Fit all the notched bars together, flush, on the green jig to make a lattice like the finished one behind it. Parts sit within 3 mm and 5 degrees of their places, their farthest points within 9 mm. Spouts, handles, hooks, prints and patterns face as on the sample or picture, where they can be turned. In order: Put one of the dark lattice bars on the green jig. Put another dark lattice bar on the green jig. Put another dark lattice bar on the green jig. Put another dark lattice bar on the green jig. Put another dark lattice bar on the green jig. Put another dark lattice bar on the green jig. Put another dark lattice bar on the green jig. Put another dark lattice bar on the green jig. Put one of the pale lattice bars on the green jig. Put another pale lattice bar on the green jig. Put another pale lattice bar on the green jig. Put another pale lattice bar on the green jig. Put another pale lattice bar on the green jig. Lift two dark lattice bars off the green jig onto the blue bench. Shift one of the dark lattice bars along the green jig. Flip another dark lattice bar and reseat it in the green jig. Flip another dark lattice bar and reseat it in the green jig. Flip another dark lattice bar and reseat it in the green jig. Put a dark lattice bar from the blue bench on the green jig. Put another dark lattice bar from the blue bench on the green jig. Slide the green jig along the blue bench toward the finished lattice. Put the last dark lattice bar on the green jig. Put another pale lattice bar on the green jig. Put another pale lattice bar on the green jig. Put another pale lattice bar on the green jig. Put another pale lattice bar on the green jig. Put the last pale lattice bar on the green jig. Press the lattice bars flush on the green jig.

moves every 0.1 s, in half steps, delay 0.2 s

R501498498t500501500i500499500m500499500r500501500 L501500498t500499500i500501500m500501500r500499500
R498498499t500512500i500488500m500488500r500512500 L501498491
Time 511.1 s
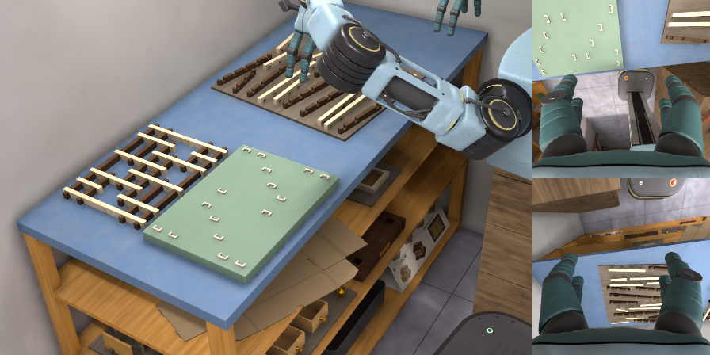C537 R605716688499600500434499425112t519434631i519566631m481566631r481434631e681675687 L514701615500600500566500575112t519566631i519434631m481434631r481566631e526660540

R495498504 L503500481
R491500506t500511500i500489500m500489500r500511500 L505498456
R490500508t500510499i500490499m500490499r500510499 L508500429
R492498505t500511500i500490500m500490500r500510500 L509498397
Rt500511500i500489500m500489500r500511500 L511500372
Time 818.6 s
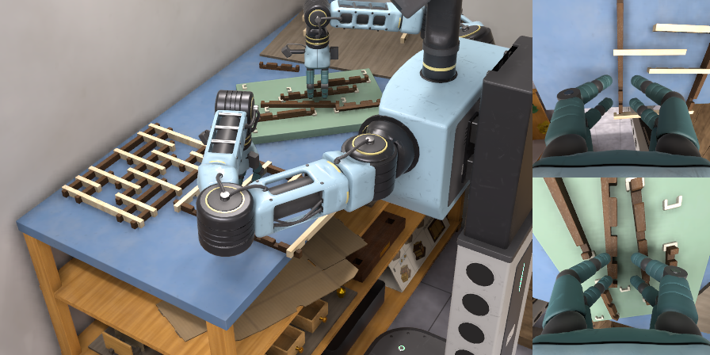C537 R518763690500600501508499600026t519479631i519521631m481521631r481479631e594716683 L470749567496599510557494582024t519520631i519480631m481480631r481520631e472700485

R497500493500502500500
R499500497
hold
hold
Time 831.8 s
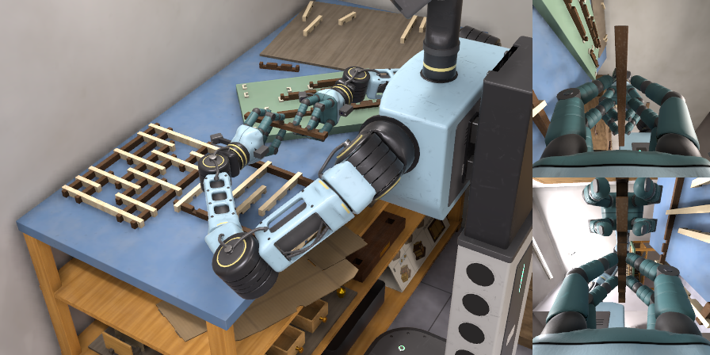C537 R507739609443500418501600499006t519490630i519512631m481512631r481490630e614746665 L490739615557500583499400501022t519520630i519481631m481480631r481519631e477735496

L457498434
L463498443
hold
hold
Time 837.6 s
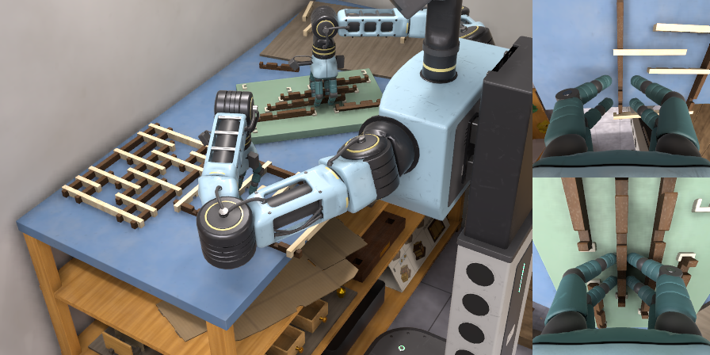C537 R522770689498600500486500599014t519486630i519516631m481514630r481486630e599717682 L470750567496600509557494582024t519520630i519480631m481480631r481520631e471708486

Rm500504501
Rm500504501
hold
Rm500504501
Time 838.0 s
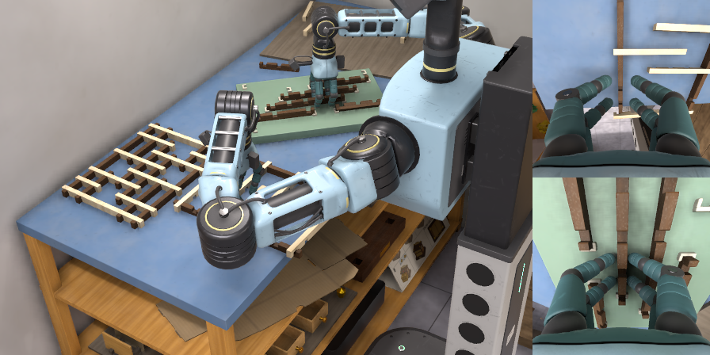C537 R522770689498600500486500599016t519485630i519517631m481516630r481485630e600717682 L471749567496599509557494582024t519520630i519480631m481480631r481520631e471708486

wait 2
R502492501
R503482499
R503468499m500501500
R507462497501500498500t500499501m500499500r500499501
R518464490t500498501i500501500m500498500r500498501
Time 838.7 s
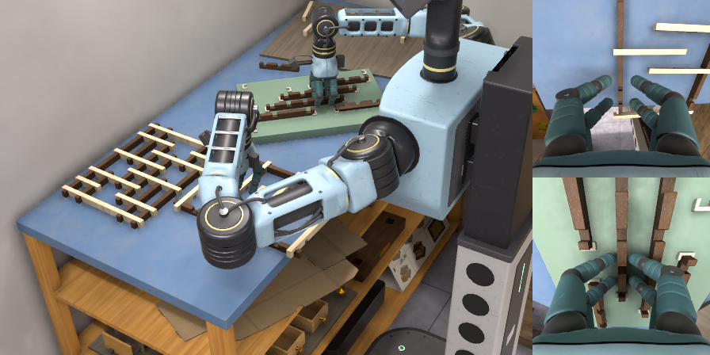C537 R522769689498600500486500599016t519485630i519517631m481519631r481484630e600717683 L471750567496600509557494582024t519520630i519480631m481480631r481520631e471708486

R536474485t500493501i500505500m500503500r500493501
R558482476499502497500
R577490469
R584496466499502497500
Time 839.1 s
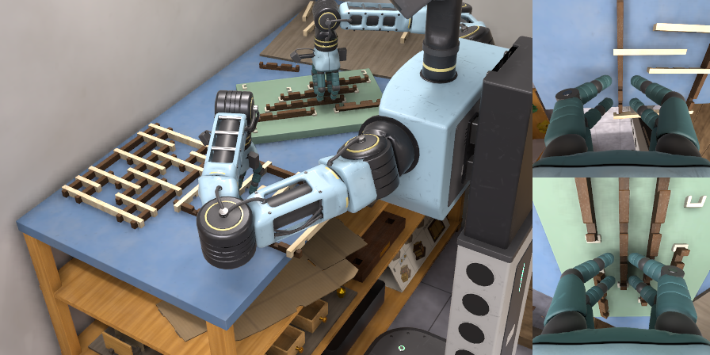C537 R524764688498600500486499599020t519482631i519518631m481519631r481482631e601715683 L471750567496600509557494582024t519520630i519480631m481480631r481520631e471708486

R581498466499502497500i500501500
R566500471
R549500479
R530500486
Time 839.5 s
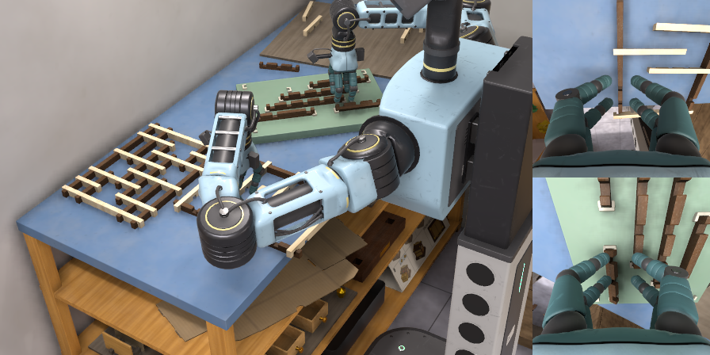C537 R536763684499600501487499599028t519477631i519522631m481522631r481477631e613712682 L471749567496599509557494582024t519520630i519480631m481480631r481520631e471708486

R519500493
hold
hold
hold
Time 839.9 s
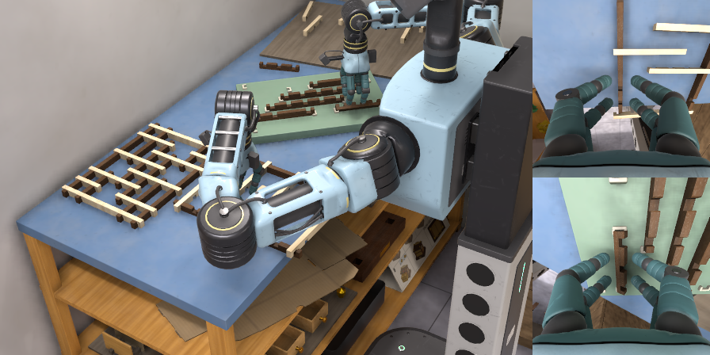C537 R542763681500600500487500599028t519477631i519522631m481522631r481477631e619709681 L471749567496600509557494582024t519520630i519480631m481480631r481520631e471708486

hold
R502510497501500498500
R504522498
R504532498501498498500
R503534499
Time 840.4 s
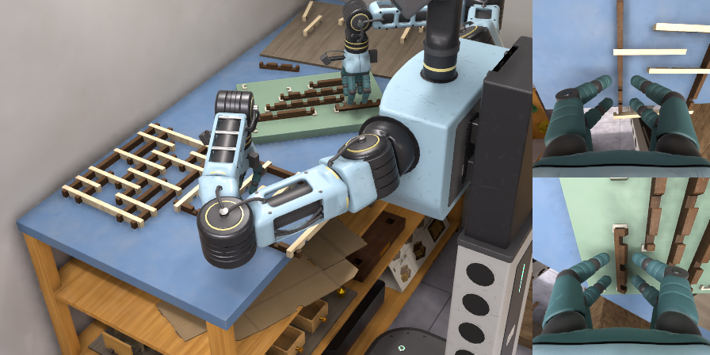C537 R543763681500600500487500599028t519477631i519522631m481522631r481477631e619709681 L471749567496599509557494582024t519520630i519480631m481480631r481520631e471708486

R501530498
R501522498500500500500
R501514498
R501506498
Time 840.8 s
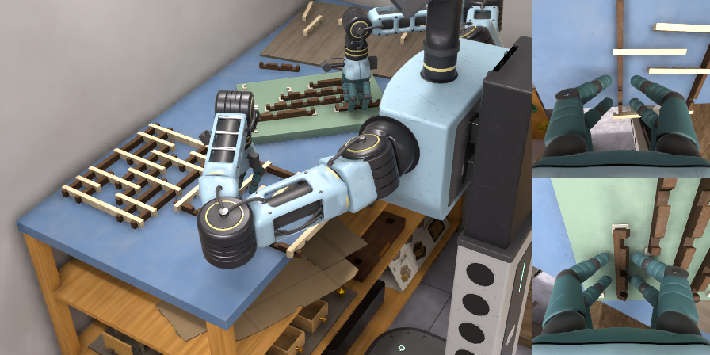C537 R543768681501600500487500599028t519477631i519522631m481522631r481477631e619710681 L471749567496599509557494582024t519520630i519480631m481480631r481520631e471708486

hold
Rt500505500i500496500m500495500r500505500
hold
Rt500505500i500496500m500495500r500505500
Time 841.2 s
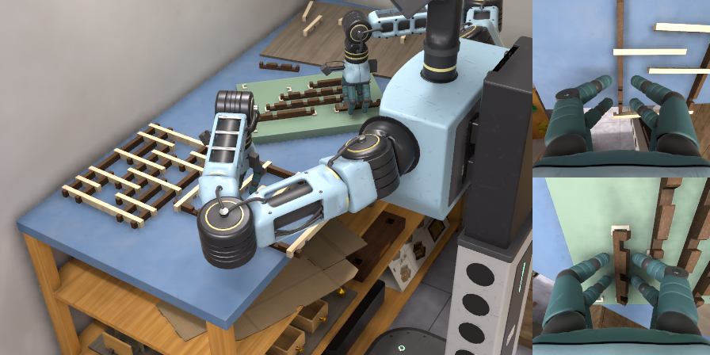C537 R543770681501600500487500599028t519478631i519522631m481522631r481477631e619711681 L471749567496599509557494582024t519520630i519480631m481480631r481520631e471708486

Rt500505500i500496500m500495500r500505500
Rt500505500i500496500m500500499r500505500
Rt500505500i500498500r500505500
Rt500502499m500497499r500502499
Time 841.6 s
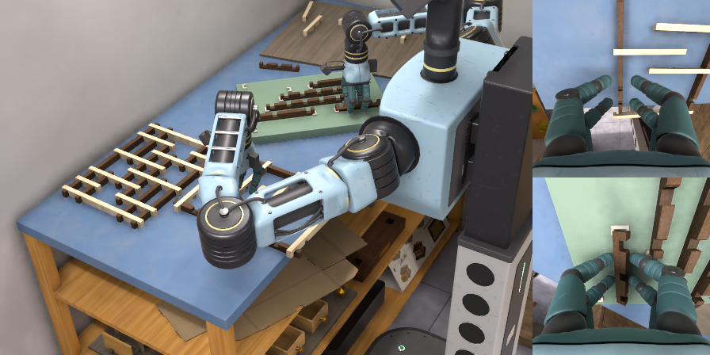C537 R543770681501600500487500599019t519483631i519518631m481518631r481483631e619711681 L471750567496600509557494582024t519520630i519480631m481480631r481520631e471708486

Rt500505498i500490497m500488497r500508497
Rt500510496i500482493m500481494r500514494
Rt500513495i500479491m500479492r500519492
hold
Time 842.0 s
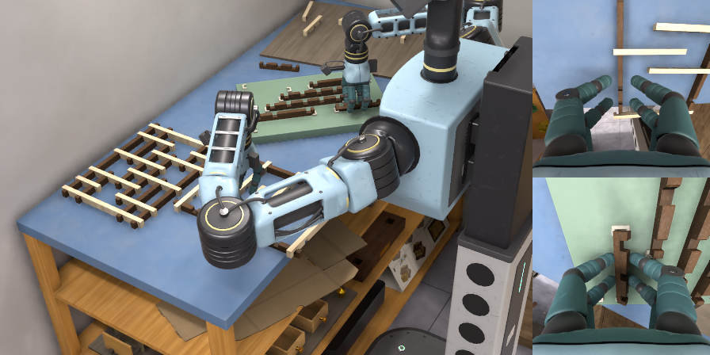C537 R543770681501600500487500599016t519485631i519518631m481517631r481485631e619711681 L471750567496599509557494582024t519520630i519480631m481480631r481520631e471708486

Rt500512495r500518492
hold
R501494498
R501488498
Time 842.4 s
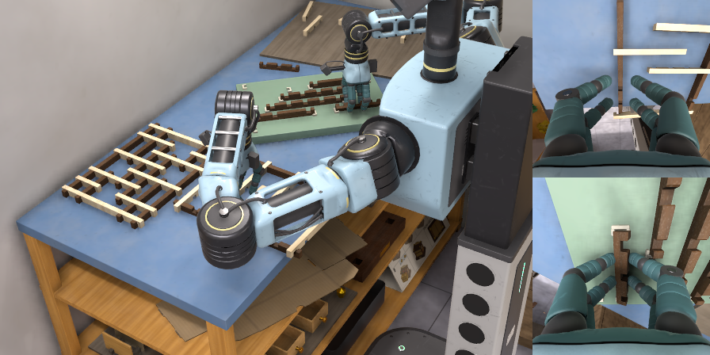C537 R543770681501600500487500599014t519486630i519516631m481516631r481486630e619711681 L471749567496599509557494582024t519520630i519480631m481480631r481520631e471708486

R501476498
R501466498
R501458498
R501456498
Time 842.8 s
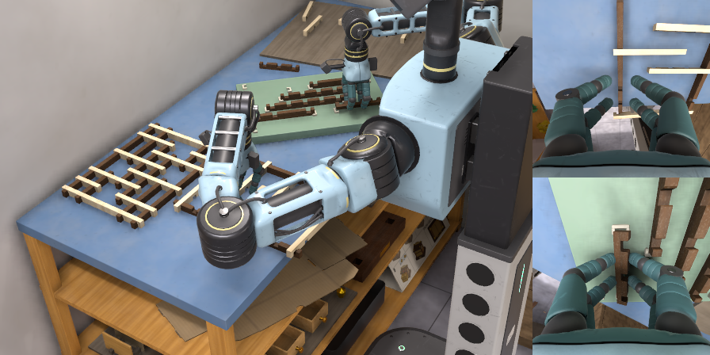C537 R543768681501600500487500599014t519487630i519517631m481517631r481487630e619710681 L471750567496600509557494582024t519520630i519480631m481480631r481520631e471708486

R501462498
R501470498
R500480500
hold
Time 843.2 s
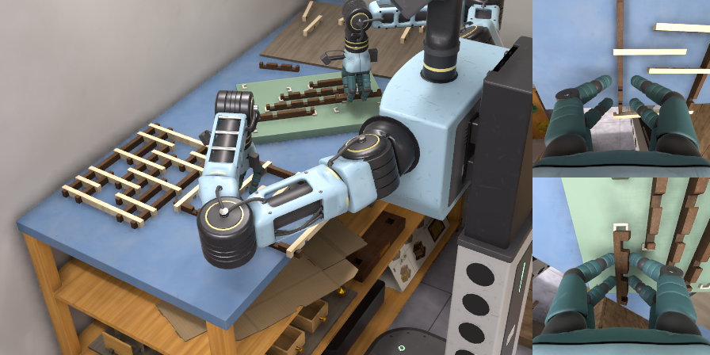C537 R543761681501600500487500599014t519487630i519517631m481517631r481487630e619709681 L471749567496600509557494582024t519520630i519480631m481480631r481520631e471708486

hold
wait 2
R497490493496502500500 Lt500499500i500503499m500504499r500497499
R493478486491506499500 Lt500496499i500508498m500509498r500492498
R482454472482512498500 Lt500499500i500503499m500503499r500497499
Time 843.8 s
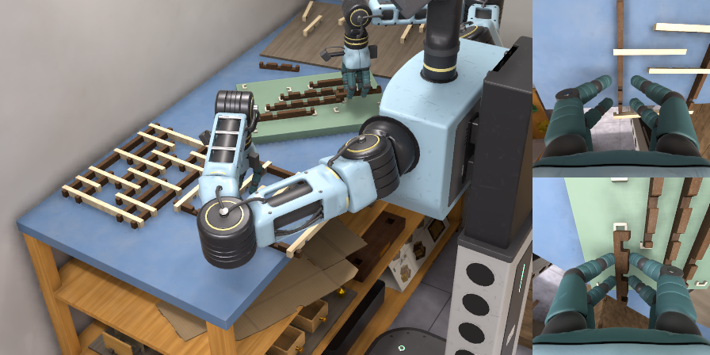C537 R543760681501600500487500599014t519487630i519517631m481517631r481487630e619709681 L471749567496600509557494582024t519520630i519480631m481480631r481520631e471708486

R472432458475516498500 Lt500501501i500498501m500498501r500501501
R457416441468522498500 Lt500502501m500495501
R446410425461526499500e432500513 Lr500503501
R437418412458528499500e429502511
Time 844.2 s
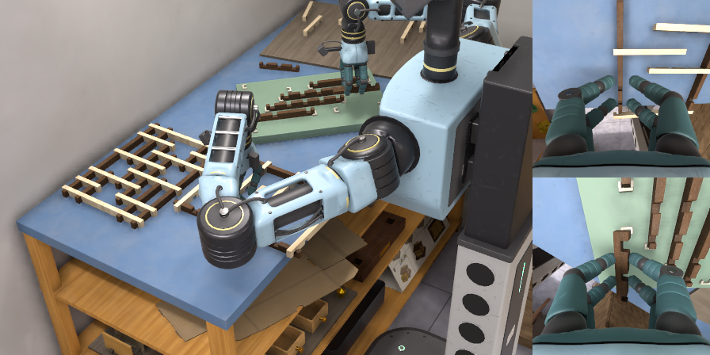C537 R540754678501600493492507599014t519487630i519517631m481517631r481487630e615709682 L471749567496600509557494582018t519518630i519484630m481484630r481516630e471708486

R432430402457528501500e426506507
R430452398456528502500t500510496i500480491m500480491r500516493
R429470395454528506500 L503496499
R429484395454530509500 L508488505504500498500
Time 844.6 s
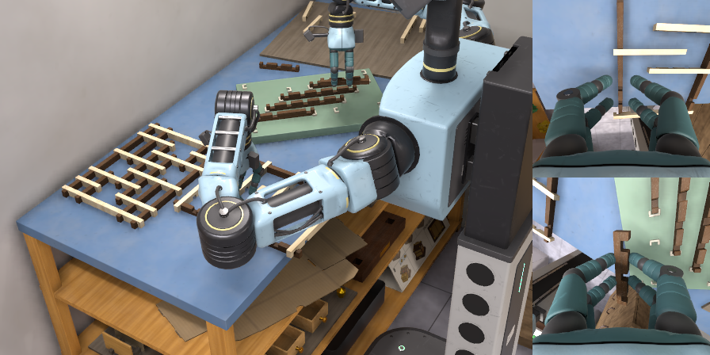C537 R531741665499596472506528596014t519487630i519517631m481517631r481487630e605710683 L471750567496600509557494582023t519519631i519481631m481481631r481519631e471708486

R428494394454530509500 L517474514509500494500
R428498394455530511500 L532448528519500486500
R428502394455530514500 L547426545527502477500
R429502395457530515500 L566416564534502469500
